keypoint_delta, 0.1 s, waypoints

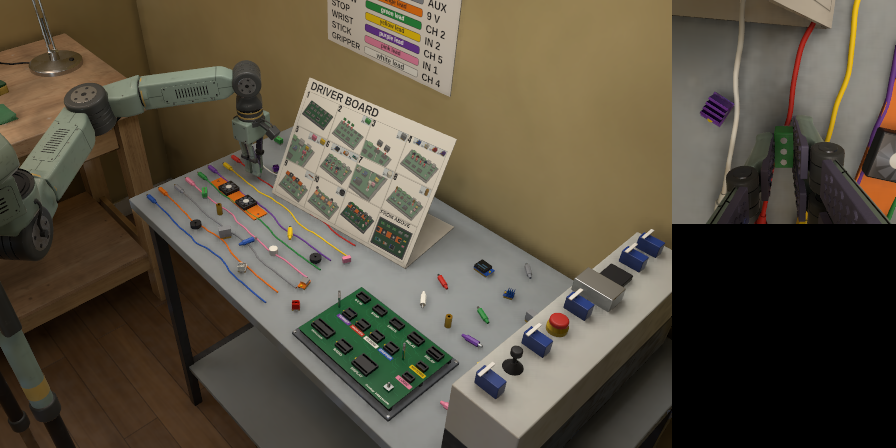R -210 959 1404, 1 100 1, -60 1 -80, 12. Base. Camera 995, 0 63 77, 100 0 0

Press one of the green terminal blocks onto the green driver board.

R469450373491499488506499507
